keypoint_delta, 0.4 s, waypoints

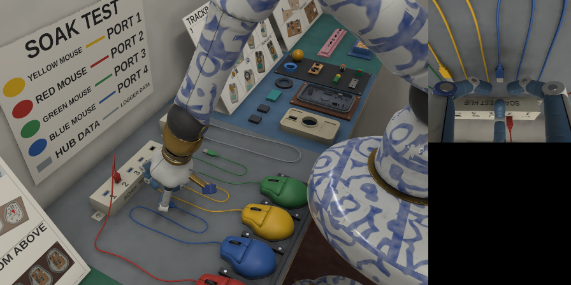R -114 641 583, -27 94 18, -85 -15 -51, 26, tips 0 -21 132, 18 10 132, -18 11 132. Base. Camera 675, 0 65 76, 100 0 0

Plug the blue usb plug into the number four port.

R500512500501500502494498497i500500500m501500500 B500500500
